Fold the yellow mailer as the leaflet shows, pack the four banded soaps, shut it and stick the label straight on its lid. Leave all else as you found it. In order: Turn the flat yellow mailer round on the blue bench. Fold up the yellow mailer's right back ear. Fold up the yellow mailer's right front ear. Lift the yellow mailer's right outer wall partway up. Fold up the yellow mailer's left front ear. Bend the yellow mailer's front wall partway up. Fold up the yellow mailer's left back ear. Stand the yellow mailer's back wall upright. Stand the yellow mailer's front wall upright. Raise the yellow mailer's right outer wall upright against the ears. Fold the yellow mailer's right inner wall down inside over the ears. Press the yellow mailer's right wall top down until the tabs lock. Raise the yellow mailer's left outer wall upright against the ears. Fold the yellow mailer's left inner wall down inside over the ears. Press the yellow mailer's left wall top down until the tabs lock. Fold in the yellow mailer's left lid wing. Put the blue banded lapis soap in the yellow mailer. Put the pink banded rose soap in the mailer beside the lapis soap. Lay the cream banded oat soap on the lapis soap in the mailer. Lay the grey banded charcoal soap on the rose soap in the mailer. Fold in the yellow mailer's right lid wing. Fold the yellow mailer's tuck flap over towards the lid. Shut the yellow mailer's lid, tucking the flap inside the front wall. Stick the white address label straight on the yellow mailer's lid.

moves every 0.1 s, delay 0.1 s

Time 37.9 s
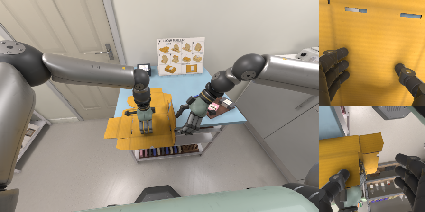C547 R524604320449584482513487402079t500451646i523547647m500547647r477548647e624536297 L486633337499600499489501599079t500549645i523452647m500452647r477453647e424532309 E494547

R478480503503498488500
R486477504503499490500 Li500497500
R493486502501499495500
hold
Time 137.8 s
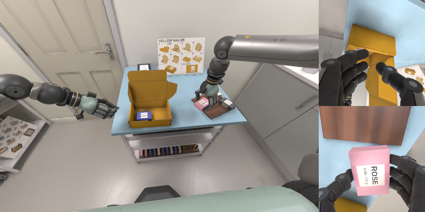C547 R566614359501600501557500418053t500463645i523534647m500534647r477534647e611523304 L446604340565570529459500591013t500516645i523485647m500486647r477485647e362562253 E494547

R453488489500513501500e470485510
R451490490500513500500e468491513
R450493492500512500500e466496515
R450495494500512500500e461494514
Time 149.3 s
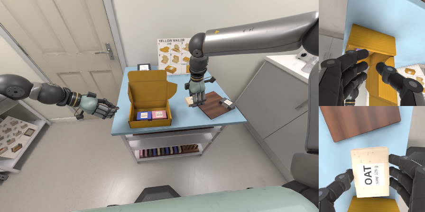C547 R552609361516599505522501403054t500463645i523534647m500534647r477534647e593514310 L446605340565570529459500591013t500516645i523485647m500486647r477485647e362562253 E494547

R455495479499503500500e471495507
R453497484500503500500e464494507
R450498489500503500500e456492505
R449499494500503501500e454498505
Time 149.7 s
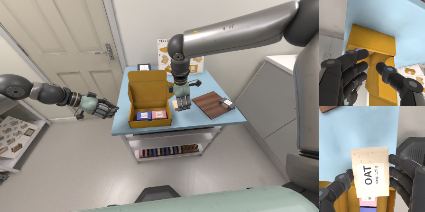C547 R528608352516599503517500402054t500463645i523534647m500534647r477534647e574509312 L446605340565570529459500591013t500516645i523485647m500486647r477485647e362562253 E494547

R449500497500503501500e454504506
R448500497500503501500
R448500498500503500500
R448501498500503500500e446507497
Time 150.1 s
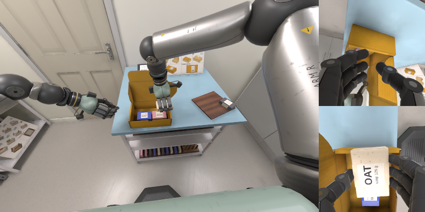C547 R505608352516599502513500401054t500463645i523534647m500534647r477534647e554511314 L446604340565570530458500591013t500516645i523485647m500486647r477485647e362562253 E494547

R447501497500503501500e445505491
R451502497501503501500e449510491
R462509498e459516495
R475515499500502500500
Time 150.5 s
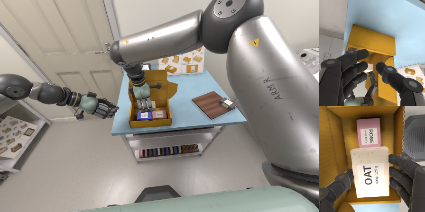C547 R484611351516599501509500400054t500463645i523534647m500534647r477534647e533515311 L446604340565570530458500591013t500516645i523485647m500486647r477485647e363562253 E494547

R490510500
R499503499
hold
hold
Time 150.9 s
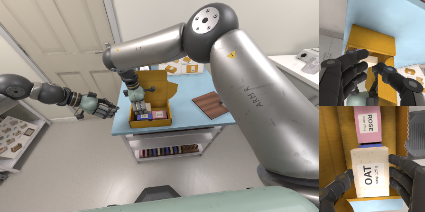C547 R481614351516599501507500400054t500463645i523534647m500534647r477534647e530518310 L446604340565570529459500591013t500516645i523485647m500486647r477485647e363562253 E494547

hold
hold
R501499500
R502499501
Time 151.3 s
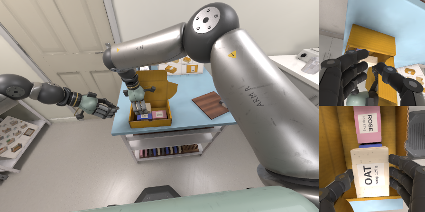C547 R481614351516599501507500400054t500463645i523534647m500534647r477534647e530518310 L446605340565570530458500591013t500516645i523485647m500486647r477485647e363562253 E494547

hold
hold
hold
R501509498500500501500
R501520497
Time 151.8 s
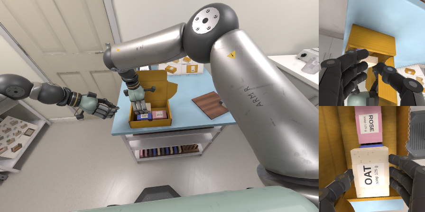C547 R481614352516599501507500400054t500463645i523534647m500534647r477534647e530519311 L446604340565570530458500591013t500516645i523485647m500486647r477485647e363562253 E494547

R502524498
R502521499501499500500
R501516499
R500509498
